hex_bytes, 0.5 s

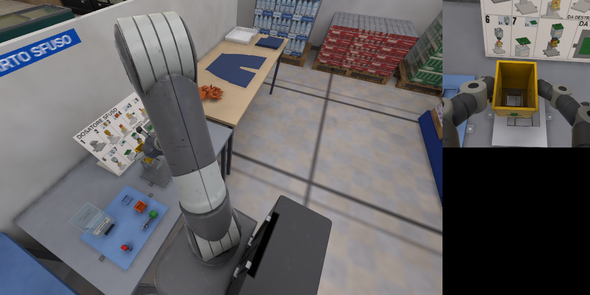R -363 667 514, -69 64 34, 44 0 90, 44, tips 0 -35 176, 30 96 176, 0 32 178, -30 96 176. Camera 909, 0 79 62, 100 0 0

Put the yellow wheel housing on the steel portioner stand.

6F290388D800800800CF5800800800800800800800800800800800800
